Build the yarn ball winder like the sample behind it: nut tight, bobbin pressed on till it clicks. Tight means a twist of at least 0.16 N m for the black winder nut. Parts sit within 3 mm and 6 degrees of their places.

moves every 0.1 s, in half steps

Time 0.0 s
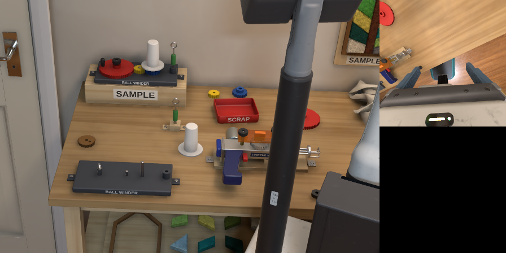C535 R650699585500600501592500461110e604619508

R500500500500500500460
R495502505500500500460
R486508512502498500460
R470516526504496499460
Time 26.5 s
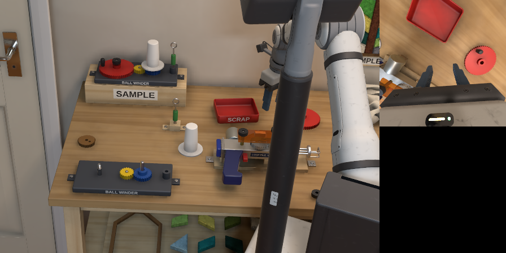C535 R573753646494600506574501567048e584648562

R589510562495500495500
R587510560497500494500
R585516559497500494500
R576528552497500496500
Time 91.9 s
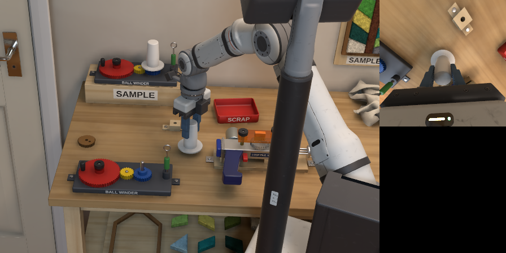C535 R510761619500600500562500578037e552652554

R457444462
R444446452
R437450445
R435454443
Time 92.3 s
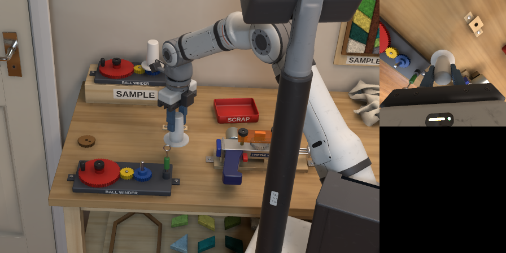C535 R498749609500600500562500578037e549647546

R435458441
R435462443
R438470448
R447480455
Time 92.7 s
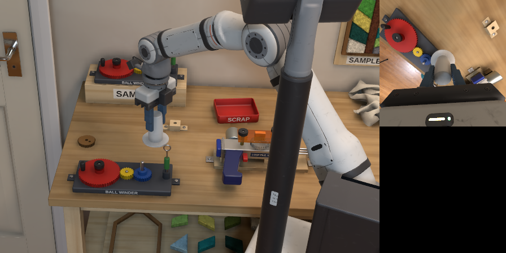C535 R484741597500600500562500578037e545645538

R464494469
R482506484
R493508493
hold
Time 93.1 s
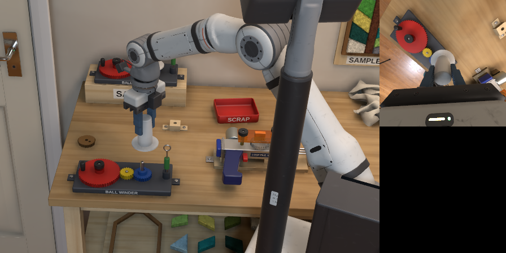C535 R479741592500600499562500578037e542646537

hold
hold
R501502492
R498504482
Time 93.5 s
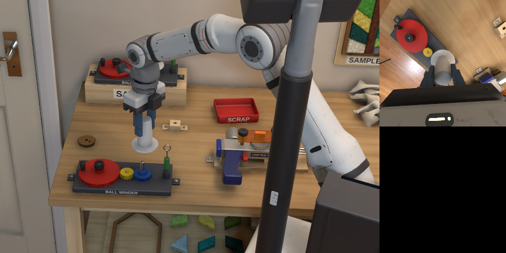C535 R479742591500600499562501578037e542645536

R496508467
R495514459
R497520463
R497522473
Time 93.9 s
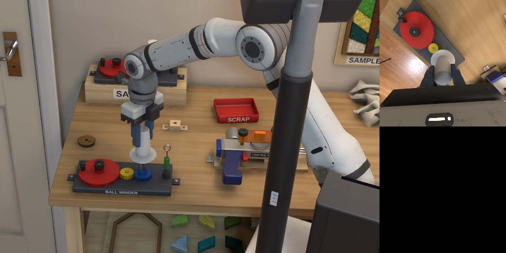C535 R478745584500600500562500578037e542644533

R500520488
R501516496
R500516500
R500518500
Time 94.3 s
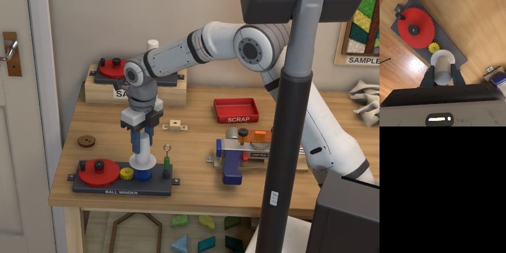C535 R478749583500600499562501578037e541645533

R500524500
R500530500
R500524500
R500516500
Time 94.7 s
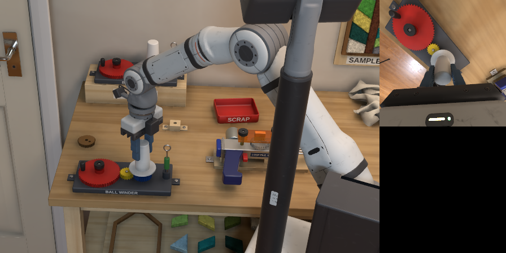C535 R478755583500600499562501578037e539647534

R502514500
R502516500502500500500
R502522500
R500526500
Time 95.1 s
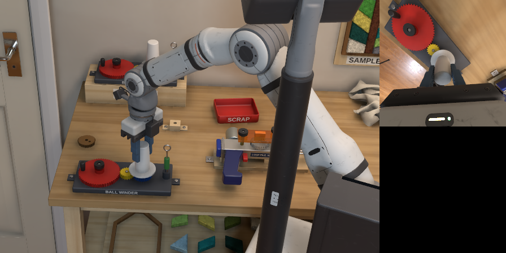C535 R478756582499600500562500578037e538647534

hold
hold
R502516500
R502508500
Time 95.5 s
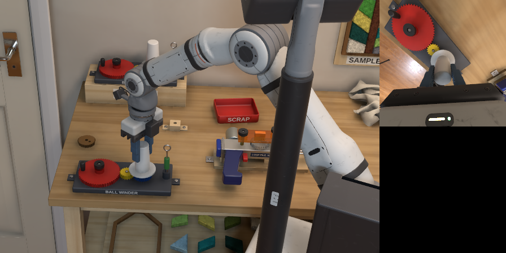C535 R478756582499600500562500578037e538647534

R502500500
R502492500
hold
hold
R502492500500500498513
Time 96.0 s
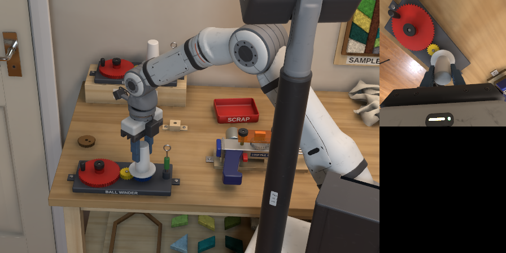C535 R478756582499600500562500578037e539647534

hold
hold
hold
R500498500
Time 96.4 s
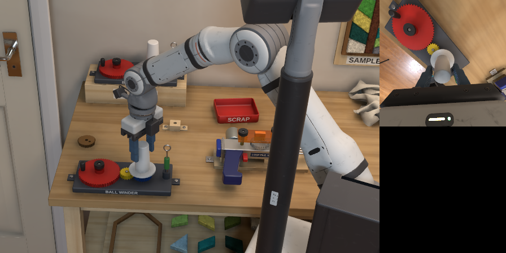C535 R478755583500600500562500578050e539646534

R500490500
R500476500
R500456500
R500438500
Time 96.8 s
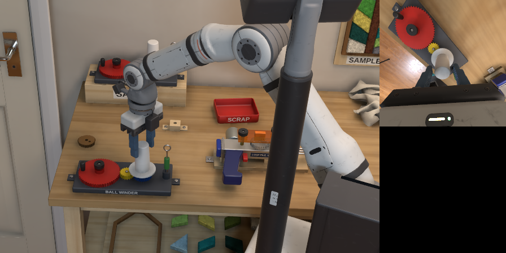C535 R478749583500600500562500578050e540645533

R500420500
R500410500498500500540
R500414500500500500540
R500428500500500500540
